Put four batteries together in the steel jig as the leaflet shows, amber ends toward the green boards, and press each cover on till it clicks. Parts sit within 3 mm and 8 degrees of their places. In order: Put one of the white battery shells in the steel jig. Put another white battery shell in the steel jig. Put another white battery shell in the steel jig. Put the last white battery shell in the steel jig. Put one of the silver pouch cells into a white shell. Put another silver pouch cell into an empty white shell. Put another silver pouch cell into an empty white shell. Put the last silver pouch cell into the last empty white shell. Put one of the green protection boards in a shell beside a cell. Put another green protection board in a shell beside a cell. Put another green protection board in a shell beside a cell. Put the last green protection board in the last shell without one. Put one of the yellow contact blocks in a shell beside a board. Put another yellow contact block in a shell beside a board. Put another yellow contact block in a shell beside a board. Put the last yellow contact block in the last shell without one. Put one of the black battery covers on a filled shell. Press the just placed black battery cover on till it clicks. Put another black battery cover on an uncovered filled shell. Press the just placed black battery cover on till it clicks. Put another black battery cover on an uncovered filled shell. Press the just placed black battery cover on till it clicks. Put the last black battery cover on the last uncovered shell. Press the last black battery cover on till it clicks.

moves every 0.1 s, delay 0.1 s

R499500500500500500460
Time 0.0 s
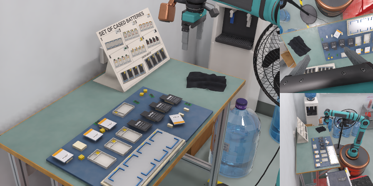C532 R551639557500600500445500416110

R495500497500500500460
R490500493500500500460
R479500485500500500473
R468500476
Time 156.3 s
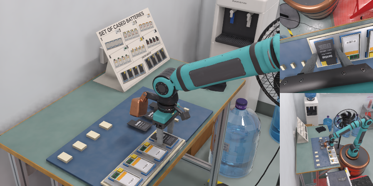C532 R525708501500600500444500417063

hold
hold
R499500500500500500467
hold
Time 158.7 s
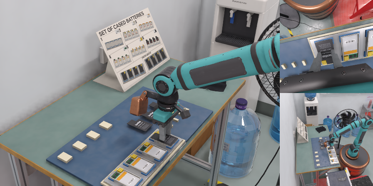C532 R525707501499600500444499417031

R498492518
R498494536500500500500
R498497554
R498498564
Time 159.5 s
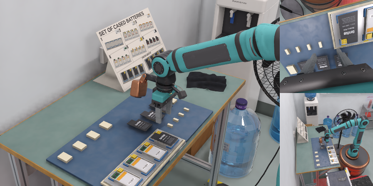C532 R525704533500600499444499417064

R498502565
R499503557
R499505541
R499507525
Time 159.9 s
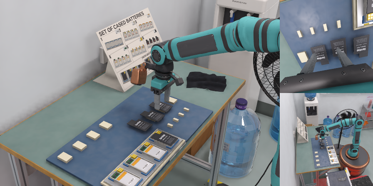C532 R525704555499600499443499418064

R499505511
hold
hold
hold
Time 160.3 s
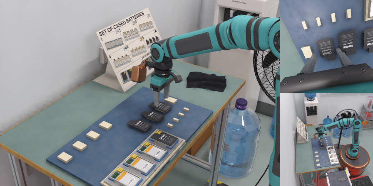C532 R525706559500600500443499418064

hold
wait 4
R500505498
R500511498
R500514498
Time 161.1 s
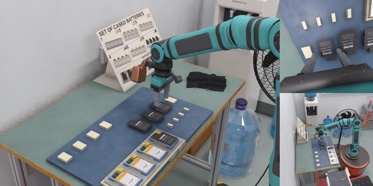C532 R525707559500600500443500418064

R500514499
R500510499
R499507500
R499504500
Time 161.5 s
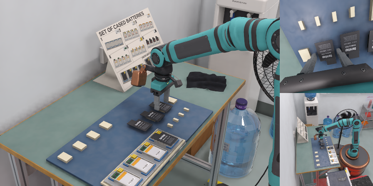C532 R525711559500600500443500418064

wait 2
R500500499
hold
R500500499500500500486
hold
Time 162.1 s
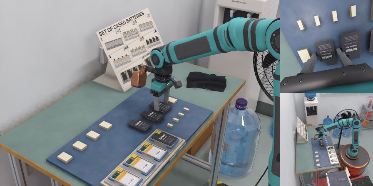C532 R525712559500600500443500418064

hold
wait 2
R499499499500500499497
hold
hold
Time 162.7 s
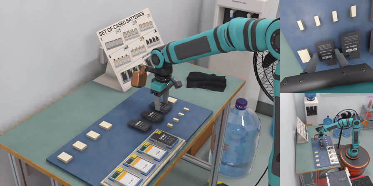C532 R525712559500600500443500418053

R500500500
hold
hold
hold
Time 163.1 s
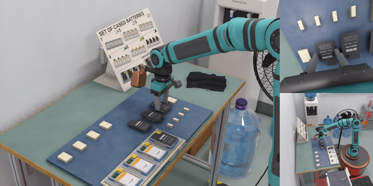C532 R525712559500600500443500418053

R499496499
R499492497
R498484488
R497478476
R494480458
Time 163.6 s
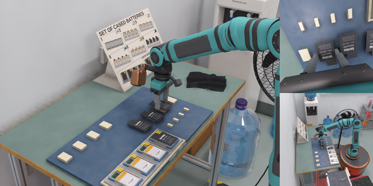C532 R525708556500600500443500418053

R492487444
R491495436
R490499433
R490500433
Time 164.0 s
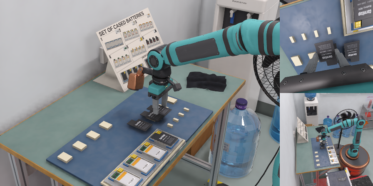C532 R521704535501600500443501418053

R490500433
R491500433
R491500432
R490501432
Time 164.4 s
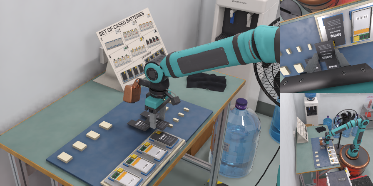C532 R518704512501600500443501418053

R490501433
R491502438
R491503446
R494506462
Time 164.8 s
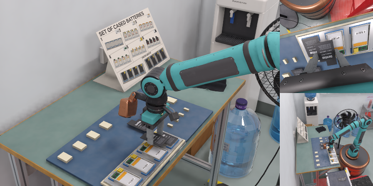C532 R515704490500600501444501417053

R495509478
R497509490
R498507496
R499504499
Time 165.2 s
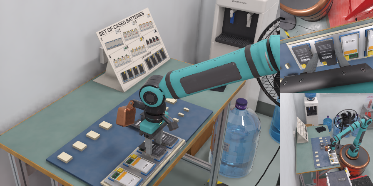C532 R514707485500600500443500418053

hold
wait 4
R499502500
hold
hold
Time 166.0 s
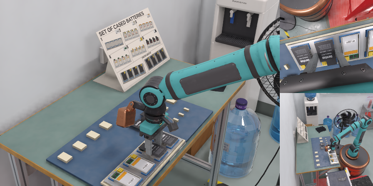C532 R514707485500600500443500418053

hold
R498501500
hold
R498503500
R499504500
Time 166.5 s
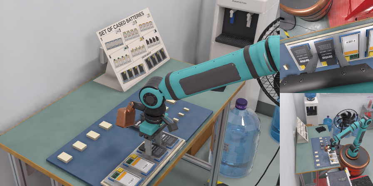C532 R514708485500600500443500418053

hold
hold
hold
R499501500500500500510
hold
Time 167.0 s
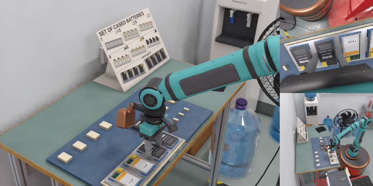C532 R514709485500600500443500418053

hold
hold
R499500499
R499497499
R499495499
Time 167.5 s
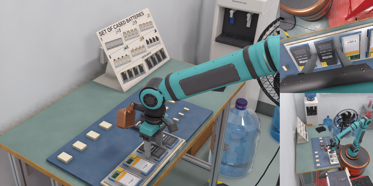C532 R514708485500600500443500418063

hold
hold
hold
R498501500500500500467
hold
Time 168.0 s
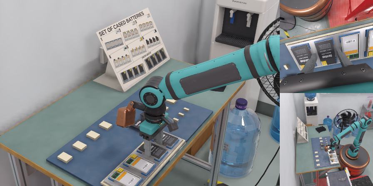C532 R514707485500600500443500418063

hold
R499500500
R499501500
R499504500
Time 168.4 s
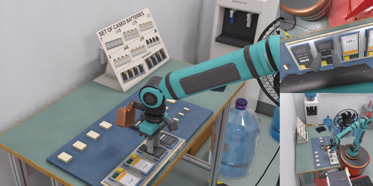C532 R514707485500600500443500418030

R499508500
R499511500
R499512500
R499513500
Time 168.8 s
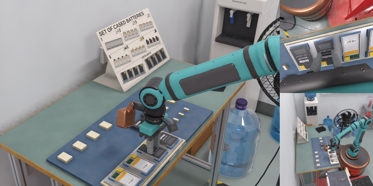C532 R514708485500600500443500418030

R500511500
R500507500
R500502500
R500498500
R500495499
R499495499
R499496499
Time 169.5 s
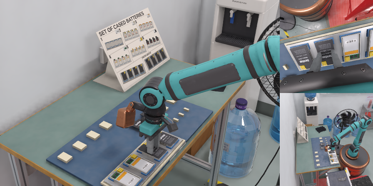C532 R514707485500600500443500418030

hold
R499500500
hold
R499500500500500500534
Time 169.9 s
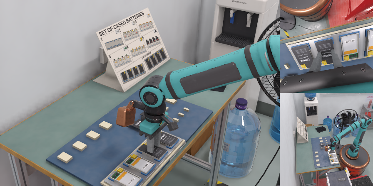C532 R514707485500600500443500418030

R499497500
R499494503
R499493518
R499494536
